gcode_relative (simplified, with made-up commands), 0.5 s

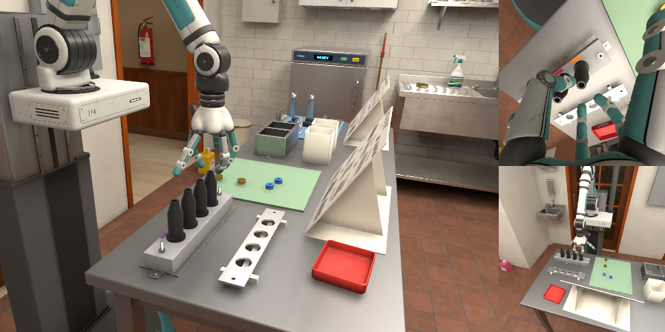R 476 -1 1012, 1 -1 -100, 100 0 1, 43, tips 0 -29 146, 113 -37 129, 18 24 147, -18 24 146, -112 -37 130. Base. Camera 837 -796 1348, -29 89 -36, 94 33 4

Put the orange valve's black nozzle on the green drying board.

G91 G1 X-5.2 Y2.7 Z-57.7 A0.0 B0.0 C0.0 S41.0
M100 (thumb) 0.0 -2.0 2.8
M100 (index) 1.2 0.1 -0.2
M100 (middle) 1.5 1.9 1.8
M100 (ring) -1.2 1.7 1.6
M100 (little) -1.0 0.0 -1.0
